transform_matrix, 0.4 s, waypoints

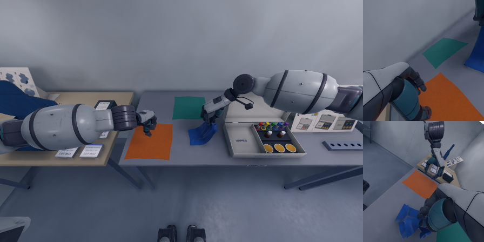R 566 -157 153, -1 -1 -100, 1 100 -1, 0, tips 19 51 154, 32 65 156, 5 65 155. L 536 170 120, 0 0 -100, -99 13 0, 42, tips 21 -27 153, 30 -89 154, 6 -89 154. Base. Head 0 50. Camera 134 0 672, 64 0 -77, 0 -100 0
right matrix: -1.000 0.011 -0.006 0.566 0.011 1.000 -0.007 -0.157 0.006 -0.007 -1.000 0.153; gripper: 0.000; thumb: 0.019 0.051 0.154; index: 0.032 0.065 0.156; middle: 0.005 0.065 0.155
left matrix: -0.134 -0.991 0.004 0.536 -0.991 0.134 -0.003 0.170 0.003 -0.005 -1.000 0.120; gripper: 0.042; thumb: 0.021 -0.027 0.153; index: 0.030 -0.089 0.154; middle: 0.006 -0.089 0.154
base: 0.000 0.000 0.000
head: 0.000 0.873

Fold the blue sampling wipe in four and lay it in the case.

right matrix: -0.993 0.117 -0.008 0.561 0.117 0.993 -0.016 -0.155 0.006 -0.017 -1.000 0.216; thumb: 0.025 0.083 0.140; index: 0.028 0.043 0.146; middle: 0.006 0.054 0.149
left matrix: -0.134 -0.991 0.006 0.537 -0.991 0.134 -0.003 0.170 0.002 -0.006 -1.000 0.121; thumb: 0.021 -0.026 0.153
head: -0.002 0.873
